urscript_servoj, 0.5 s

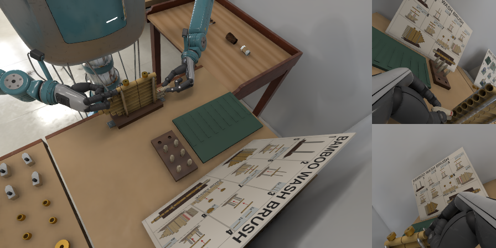R joints -7 46 -38 123 -43 -1 146, 339 -62 134, 9 97 -24, 99 -6 9, 0, tips 21 44 80, 17 50 125, 6 43 75. L joints 6 56 -52 105 8 14 116, 340 122 51, -4 -98 -21, -98 0 18, 1, tips 16 -35 124, 17 -57 125, 6 -45 63. Torso joints 340. Base. Camera 745 -163 586, -39 39 -84, 60 80 9
servoj([-0.1146, 0.8038, -0.6549, 2.1538, -0.7582, -0.0238, 2.5537]) # right
rq_move(255) # right
set_thumb([0.021, 0.044, 0.080]) # right
set_index([0.017, 0.050, 0.125]) # right
set_middle([0.006, 0.043, 0.075]) # right
servoj([0.1037, 0.9735, -0.9151, 1.8410, 0.1386, 0.2452, 2.0260]) # left
rq_move(253) # left
set_thumb([0.016, -0.035, 0.124]) # left
set_index([0.017, -0.057, 0.125]) # left
set_middle([0.006, -0.045, 0.063]) # left
set_torso([0.340])
set_base([0.000, 0.000, 0.0000])

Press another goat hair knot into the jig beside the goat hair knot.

servoj([-0.1152, 0.8034, -0.6562, 2.1545, -0.7587, -0.0238, 2.5530]) # right
set_index([0.018, 0.044, 0.123]) # right
servoj([0.0863, 0.9461, -0.8964, 1.8357, 0.1396, 0.2441, 2.0040]) # left
rq_move(255) # left
set_thumb([0.020, -0.061, 0.113]) # left
set_index([0.021, -0.032, 0.113]) # left
set_middle([0.006, -0.045, 0.062]) # left
set_base([0.000, 0.000, -0.0001])
